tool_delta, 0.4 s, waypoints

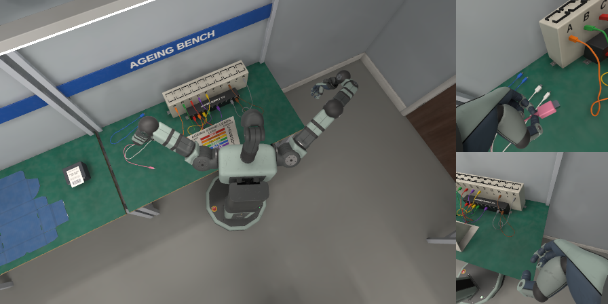R 525 1370 764, -40 71 -58, -22 55 81, 10, tips 15 24 91, 14 56 92, 5 36 62, -8 34 55. L -419 1575 581, 37 93 -10, 52 -29 -80, 0, tips 13 -31 90, 16 -43 92, 5 -38 53, -8 -36 47. Base. Camera 2523, 2 95 30, 100 -2 0

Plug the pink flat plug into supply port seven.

R500500500500500500499t500500500i500500500m500500500r500500500 L573485467495515458501t502491496i502509494m500500500r500501501 B500499500
